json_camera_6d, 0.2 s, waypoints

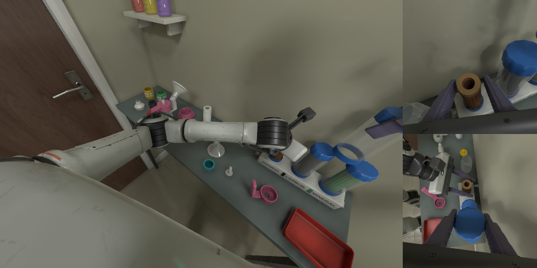R 382 -20 283, -19 41 89, 83 -42 38, 58. L 310 39 497, 61 15 78, 56 62 -55, 60. Base. Camera 507, 0 -66 -75
{"right": {"position": [0.382, -0.020, 0.283], "rotation": [-0.529, -0.808, 0.260, 0.826, -0.421, 0.375], "gripper": 0.058}, "left": {"position": [0.310, 0.039, 0.497], "rotation": [0.567, -0.769, -0.293, 0.558, 0.621, -0.550], "gripper": 0.060}, "base": [0.000, 0.000, 0.000]}

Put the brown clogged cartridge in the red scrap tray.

{"right": {"position": [0.382, -0.020, 0.282], "rotation": [-0.529, -0.808, 0.260, 0.826, -0.421, 0.375], "gripper": 0.048}, "left": {"position": [0.311, 0.038, 0.497], "rotation": [0.566, -0.770, -0.294, 0.558, 0.621, -0.551], "gripper": 0.020}, "base": [0.000, 0.000, 0.000]}
